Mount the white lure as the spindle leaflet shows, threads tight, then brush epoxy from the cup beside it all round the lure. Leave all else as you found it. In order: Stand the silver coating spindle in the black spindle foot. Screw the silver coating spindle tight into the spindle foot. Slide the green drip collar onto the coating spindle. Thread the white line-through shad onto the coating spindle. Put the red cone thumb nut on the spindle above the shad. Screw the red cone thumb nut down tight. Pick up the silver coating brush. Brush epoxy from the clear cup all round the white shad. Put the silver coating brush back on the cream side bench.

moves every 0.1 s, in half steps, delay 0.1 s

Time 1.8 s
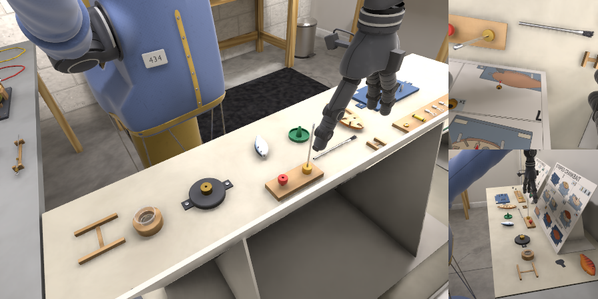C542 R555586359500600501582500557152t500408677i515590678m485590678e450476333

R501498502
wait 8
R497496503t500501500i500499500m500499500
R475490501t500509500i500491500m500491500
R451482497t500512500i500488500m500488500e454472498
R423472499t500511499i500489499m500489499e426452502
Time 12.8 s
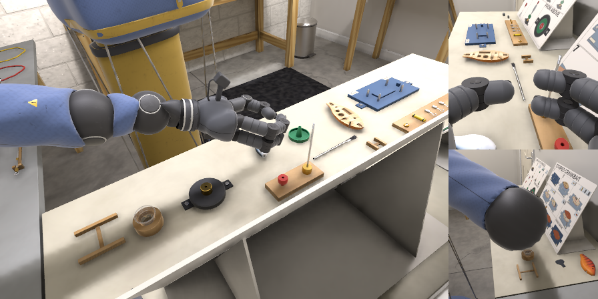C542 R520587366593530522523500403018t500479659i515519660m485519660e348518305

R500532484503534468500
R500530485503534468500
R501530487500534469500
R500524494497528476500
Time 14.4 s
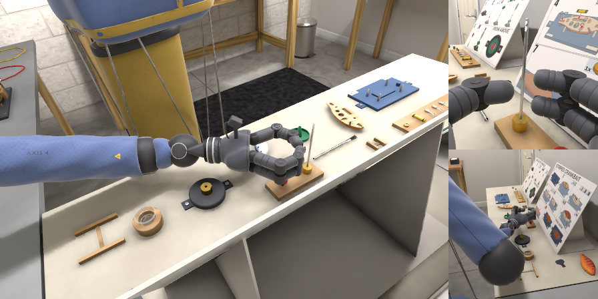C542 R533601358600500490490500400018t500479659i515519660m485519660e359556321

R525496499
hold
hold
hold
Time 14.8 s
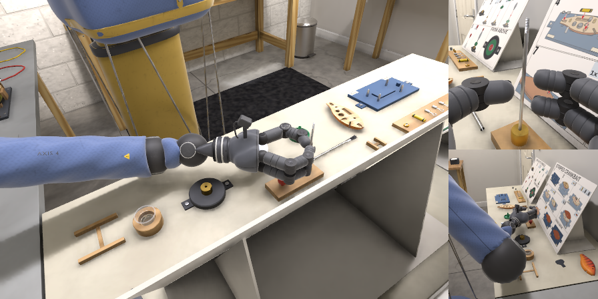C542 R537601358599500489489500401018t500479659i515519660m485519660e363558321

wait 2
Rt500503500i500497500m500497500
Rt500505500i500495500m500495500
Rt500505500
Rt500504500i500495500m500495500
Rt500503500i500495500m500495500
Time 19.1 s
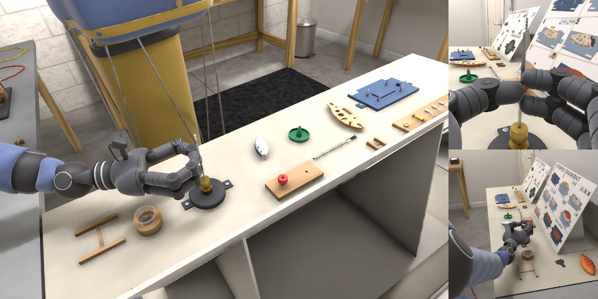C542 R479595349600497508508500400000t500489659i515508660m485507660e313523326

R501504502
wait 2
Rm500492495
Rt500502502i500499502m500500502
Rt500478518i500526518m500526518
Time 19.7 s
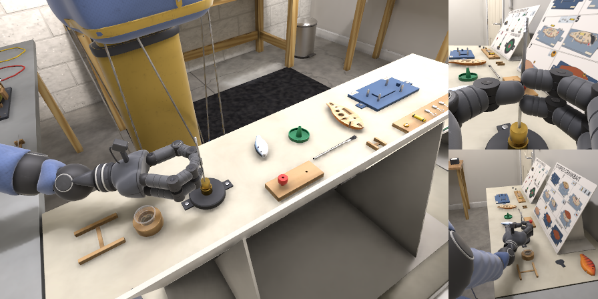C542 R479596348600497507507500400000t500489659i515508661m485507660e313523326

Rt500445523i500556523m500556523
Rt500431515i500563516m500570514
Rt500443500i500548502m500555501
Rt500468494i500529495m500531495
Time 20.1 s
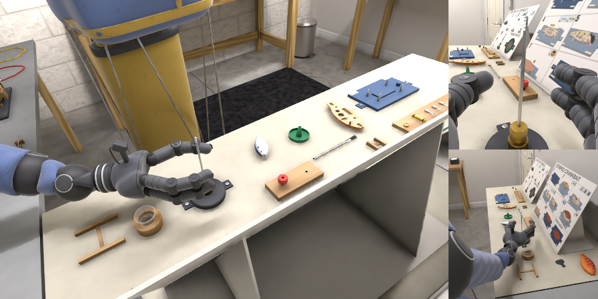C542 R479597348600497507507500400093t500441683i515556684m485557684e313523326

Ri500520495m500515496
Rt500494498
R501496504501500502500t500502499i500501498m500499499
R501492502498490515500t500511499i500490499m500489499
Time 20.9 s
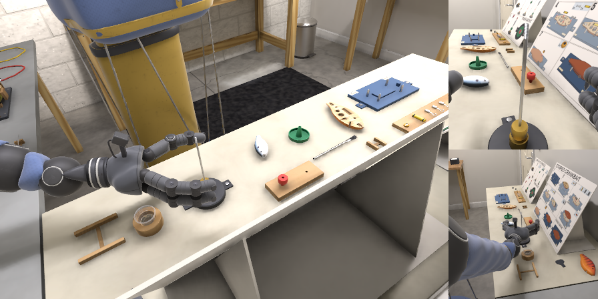C542 R478595349597515518519500402133t500422677i515577679m485577678e310512324

R498482499487466543500t500505500i500490500m500489500
R501484498485462542500t500506500i500489500m500489500
R503486497482456538500t500507500i500489500m500488500
R506488498479454537500t500508500i500489500m500488500
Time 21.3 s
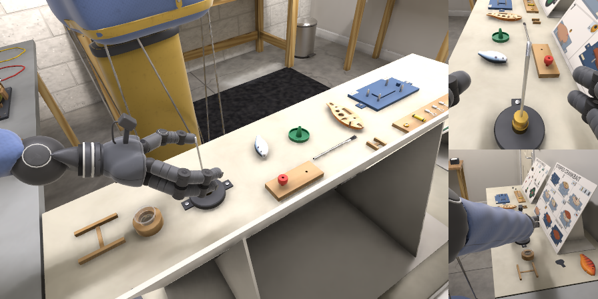C542 R478592349582543537542499409111t500430677i515564679m485563678e310502321

R508488500473448537500t500509500i500489500m500488500
R509490502469444538500t500509500i500489500m500488500e628452422
R508490500466442534500t500509500i500488500m500488500e648444421
R509490502461438532500t500509500i500488500m500488500
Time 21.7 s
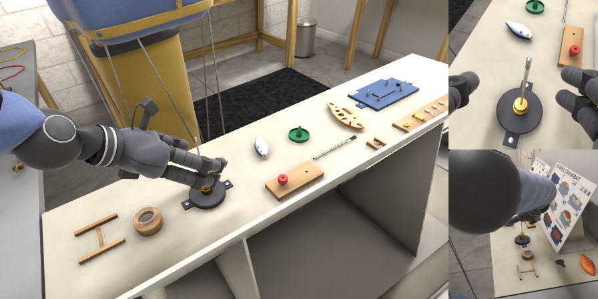C542 R478592349553568551571498430087t500440677i515550679m485548678e330495308

R505492505458438528500t500509500i500488500m500488500
R506492507453434524500t500511500i500487500m500488500
R507494509448428521500t500511500i500488500m500494500e675430459
R507496509446422513500t500512500i500494500m500495500e669428473
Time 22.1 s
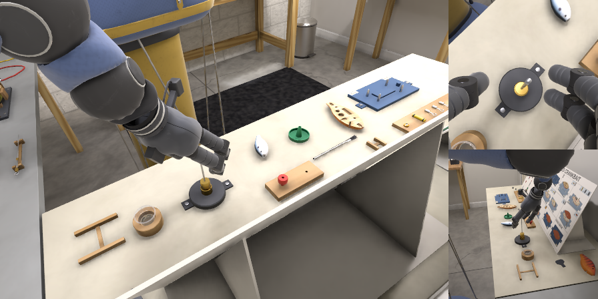C542 R478592348521586546592498462065t500450677i515537679m485536678e361483296

R505500509447418504500t500512500i500496500m500496500
R502502508451414497500t500512500
R498512509456410492500t500506498i500494498m500494498e576476497
R498510507467412484500t500504500i500499500m500499500e532494501
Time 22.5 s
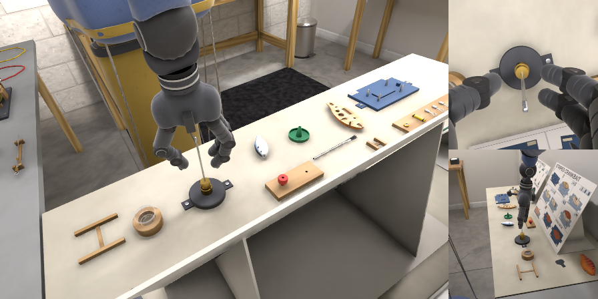C542 R478593349499599511596498527040t500466677i515528679m485528678e390471292

R497512505476414482500t500502500e479512500
R495516504484418482500e442524500
R497514503491422484500i500501500
R499512502496428485500
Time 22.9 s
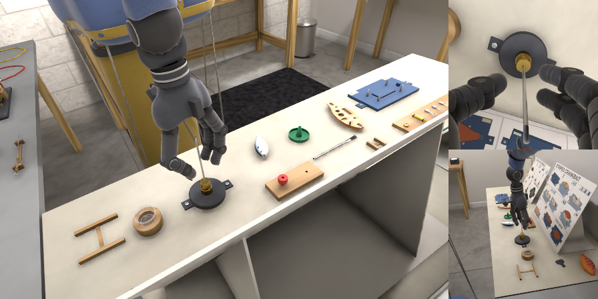C542 R478596349511599495561497579034t500470677i515527678m485527678e389472292

R499514502500432484500e398532508
R499514502503434482500
R500510500504438484500
R500510500504448486500e421534516
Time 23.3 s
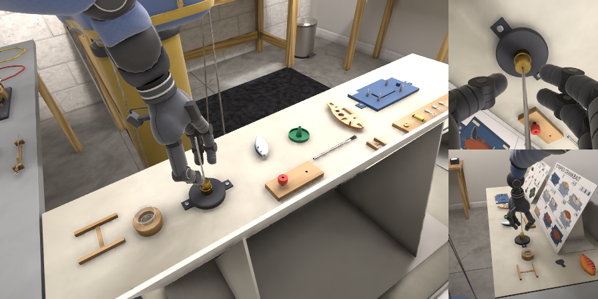C542 R478599349522598501520495598034t500471677i515527678m485527678e372478293

R500506500504462491500e443526512
R501502504503480495500
R502498501
hold
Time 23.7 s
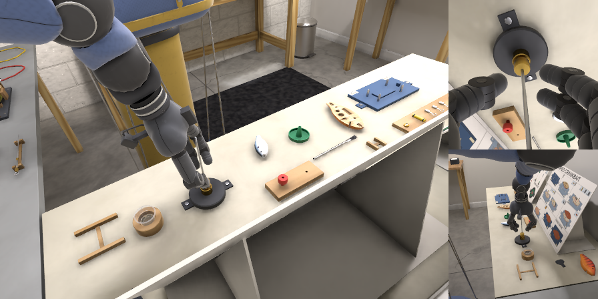C542 R478601349527595512484492598034t500471677i515527678m485527678e363482295

R499498504500500500500
hold
hold
hold
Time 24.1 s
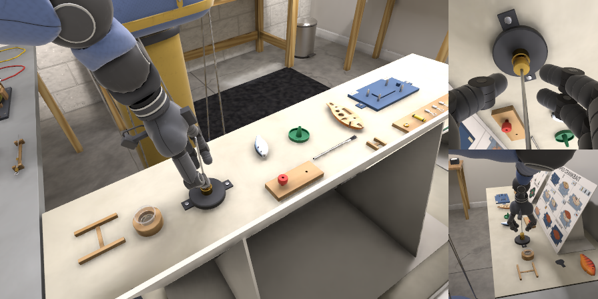C542 R478601349528595513484492598034t500471677i515527678m485527678e362482295

hold
R501498502500480500500t500501500i500499500m500499500
R501498502500458500500t500504499i500496499m500496499
R502500501500434500500t500502500i500498500m500499500
R504502501502418501500t500504499i500496499m500497499
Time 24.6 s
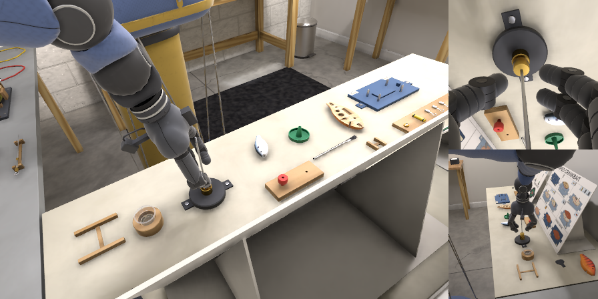C542 R478601349526595515474492596033t500471677i515527678m485527678e363482295

R506504498502408501500t500500501i500501500m500501500e565474486
R506504500502402501500
R505502503501402502500
R505502503501402502500e608468492
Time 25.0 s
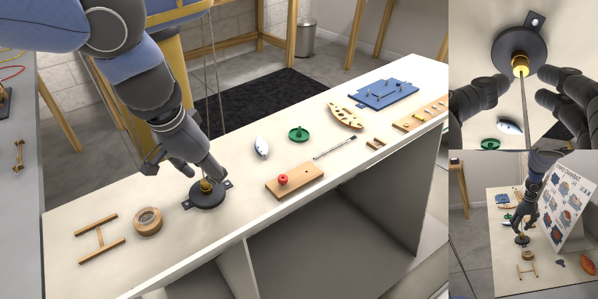C542 R478602349510595530418491556029t500473677i515525678m485525678e376478293

R505502503501402502500
R505502503499402502500
R504502505499402502500e630462511
R504504507499402504500
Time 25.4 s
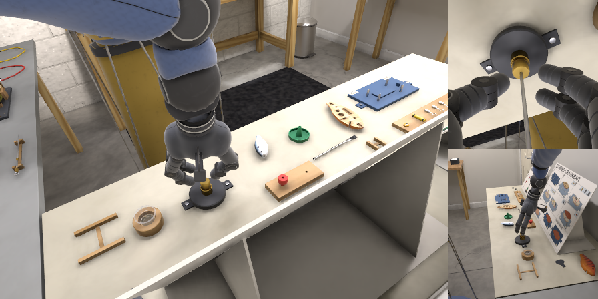C542 R478604349487595529401490488030t500473677i515526678m485526678e399471292

R504504507497402503500
R504504507497402503500
R502502508499402502500e608468530
R502504508498402501500e594470530
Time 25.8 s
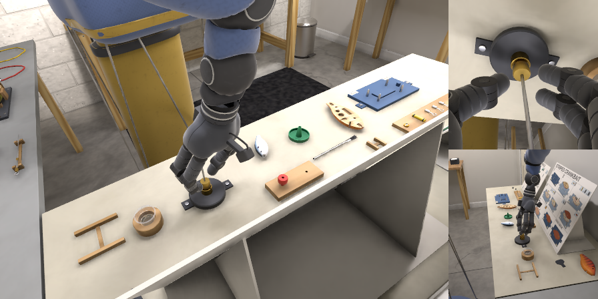C542 R478605349470595512434489425030t500473677i515526678m485526678e425463296

R500506508498402499500e581478531
R496508509498404499500e568484529
R498508509498406499500
R498508509498412499500
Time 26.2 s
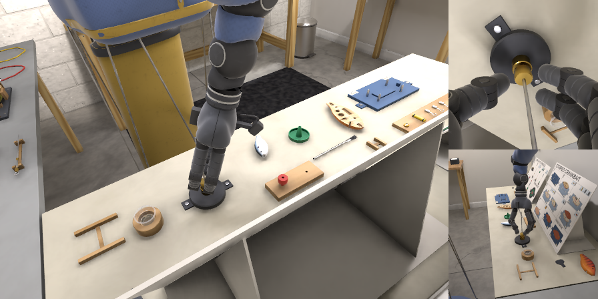C542 R478607349470595489500488401030t500473677i515526678m485526678e443458302

R498506507500432500500
R500502506500454500500
R499500504500476500500
hold
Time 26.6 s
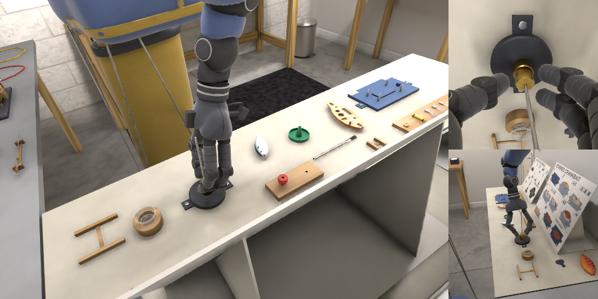C542 R478608350480595476549488414030t500473677i515526678m485526678e449456305

hold
R502500506t500505499i500497500m500497500
R500502506499500498500t500506499i500496500m500496500
R499502504499502498500i500496500
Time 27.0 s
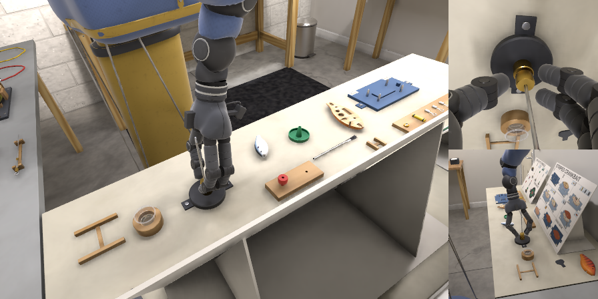C542 R478609350481595475552488415030t500473677i515526678m485526678e449457305

R501498504500506500500t500505500i500496500m500496500
R503498503500512500500t500504500i500496500m500496500
R502498501500522500500t500504500i500496500m500496500
R502498501500542500500t500504500i500496500m500500501e491508496
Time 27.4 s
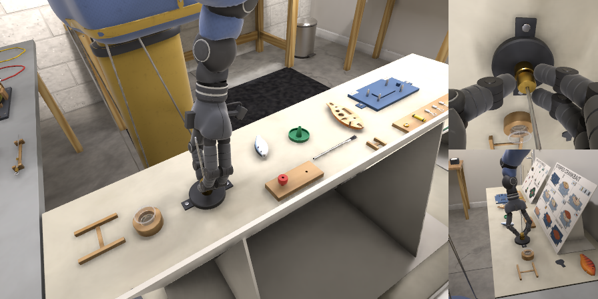C542 R479609351481595476548488413017t500481676i515520678m485521678e449457305

R504498501500564500500t500504500i500496500m500501500
R506496498500588500500t500499500i500496500
R505498496500606500500t500504498i500497499m500494498
R500498494500610500500t500513494i500492496m500486495e422528468
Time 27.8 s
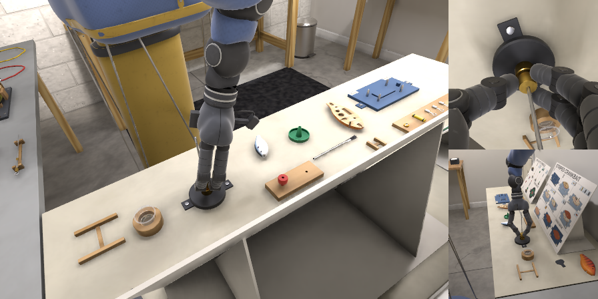C542 R479609351472595487505488401013t500483677i515516678m485521678e444460303

R498498494500610500500t500522490i500485493m500481493
R499496496500612500500t500523489i500484493m500482493
R497496497501612498500
R493496496501612498500i500484493e366540473
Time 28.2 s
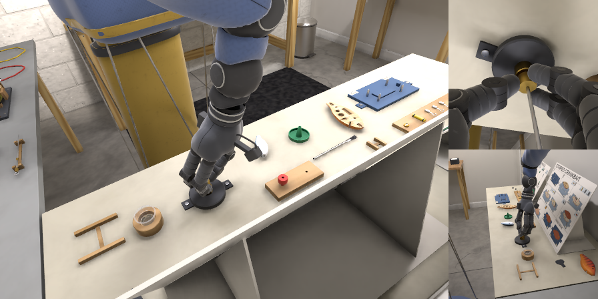C542 R480609349471595512431487429008t500485676i515514677m485518677e426467296

R491496498500610500500
R491496498500610500500
R490496501499610498500
R488496503499612498500e357544503
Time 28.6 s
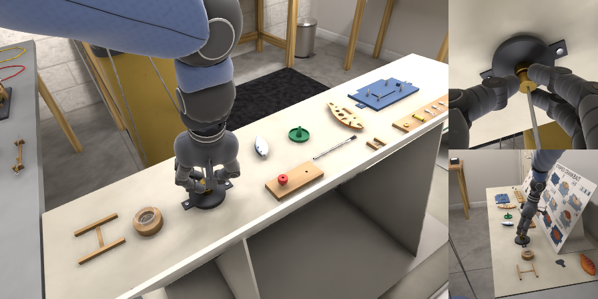C542 R480609348489595529401488503008t500485676i515514677m485517677e399476292

R488496503501612498500e368538510
R489496505501610498500e378536516
R490496507499608498500e399532518
R492496508500602500500
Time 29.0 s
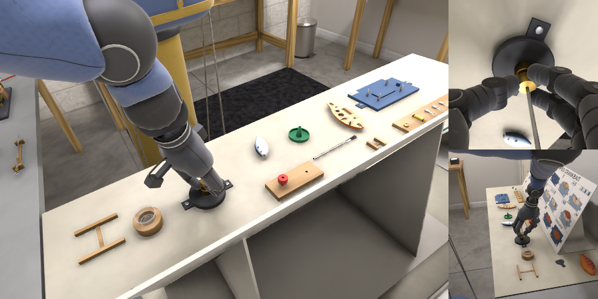C542 R479609347515595528435488575008t500485676i515514677m485517677e372484293

R493496510499598498500
R494498510499594498500
R497498511499586498500e487518506
R497496511500582500500e508510498
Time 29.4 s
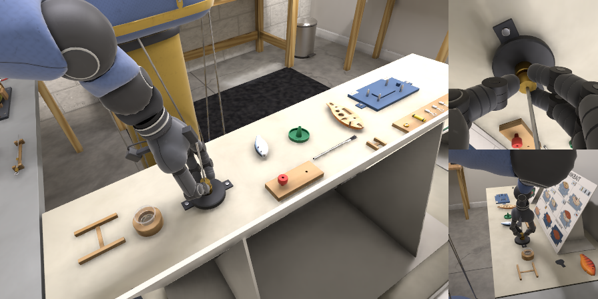C542 R478609348530595511502488599008t500485676i515514677m485517677e360490296

R499496511500576500500e526508495
R501496510500570500500
R501496510498564501500
R503496510498564501500
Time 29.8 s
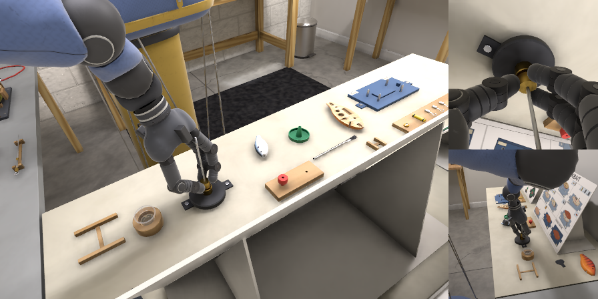C542 R477609348531595494555487582008t500485676i515514677m485518677e365492295

R503496510498562501500e582496487
R505496509498558501500e592490489
R505496509498558501500e599490491
R504496507498558501500e603490496
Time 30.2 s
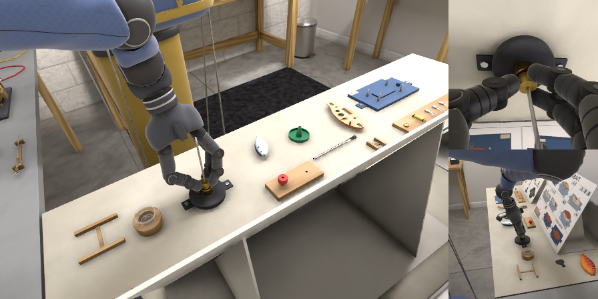C542 R477609349525595481586487549008t500485676i515514677m485517677e383492293

R507496509498558501500e616474500
R507496509498558501500e632440504
R508496506498558501500e641414512
R508496506498556501500e636406524
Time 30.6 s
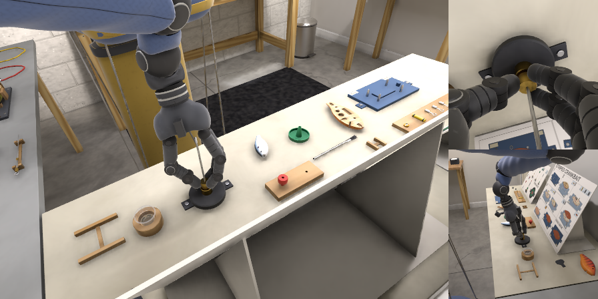C542 R477609350515595472599487508008t500485676i515514677m485518677e408486293

R507496504498554501500e607432524
R505496505501536502500
hold
hold
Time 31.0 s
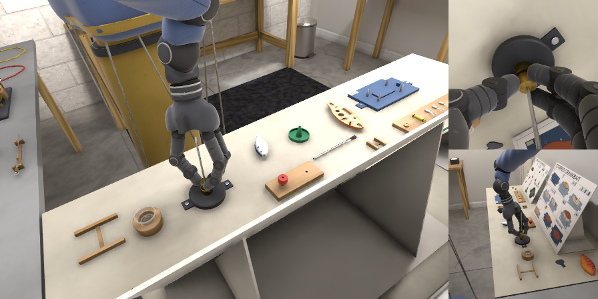C542 R477609350503595469595488472008t500485676i515514677m485518677e430472297

hold
Rt500518491i500488495m500486495
R503496503498494501500t500507497i500495498m500495498
R502496501498486501500t500499500i500501500m500501500
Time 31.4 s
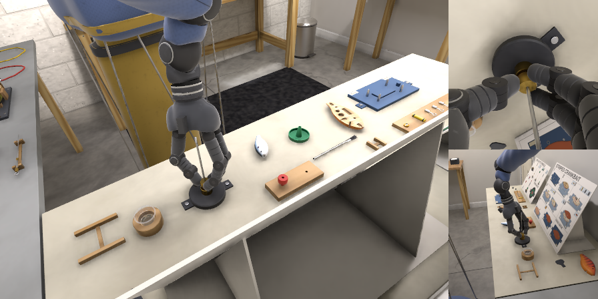C542 R477609350503595469595488471008t500485676i515514677m485518677e431472297

R502496501500476500500t500498500i500502500m500502500
R500498500500460500500t500498500i500504500m500503500
R498498499498442499500t500497500i500505500m500504500
R496498499498436499500t500495500i500506501m500504500e397512479
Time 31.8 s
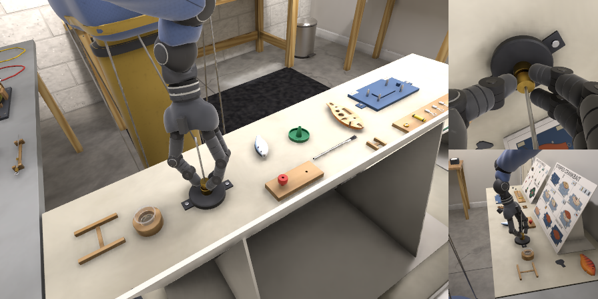C542 R477609350507595470598488487014t500481676i515516677m485519677e425473296

R496496499500438500500t500494500i500505501m500502500
R499496498500440500500t500496500
R500496500500440500500e373516490
R498496501500438500500
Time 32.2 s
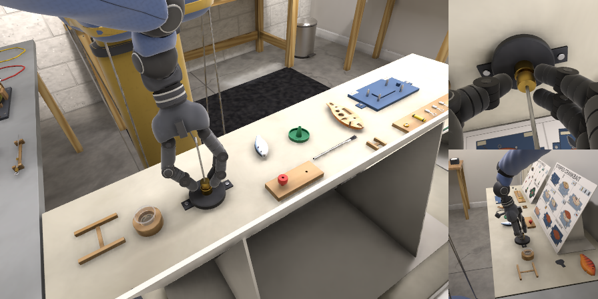C542 R477609349520595475594488531024t500476676i515522678m485523677e405475292

R500496500501438498500i500501500e373510500
R499498498501440498500
R499496498502438499500
R501494498500434500500e409502509
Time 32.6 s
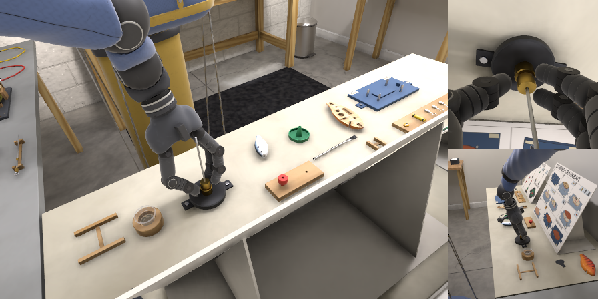C542 R477610349528595485576488564025t500475676i515522678m485523677e383477292

R504498499500430500500
R504496499502426499500e442490508
R502498499502420499500
R503496497500414500500
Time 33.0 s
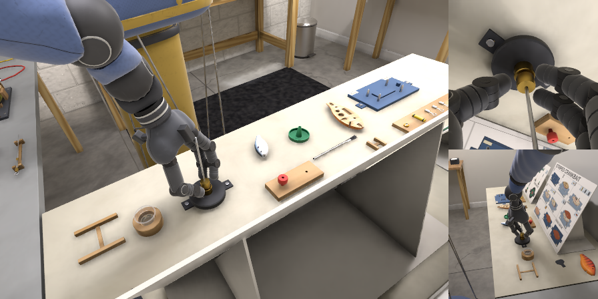C542 R477609348531595499536489593025t500475676i515523678m485523677e371476293

R505498496500408500500e512478499
R508496498502404499500
R508496500500400500500e560462493
R507496502501392502500e589458492
